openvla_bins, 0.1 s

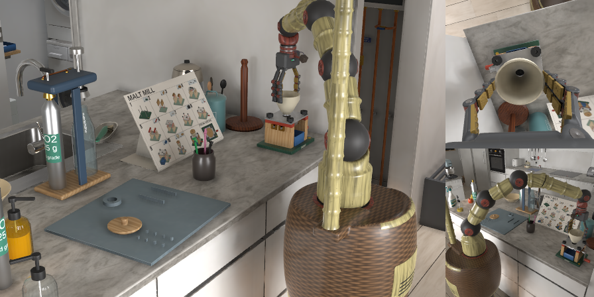R 252 -205 2691, 1 93 36, -70 26 -66, 100. Base. Camera 990, 0 -93 -36

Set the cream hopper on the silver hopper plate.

128 129 128 128 128 128 184 128 128 128
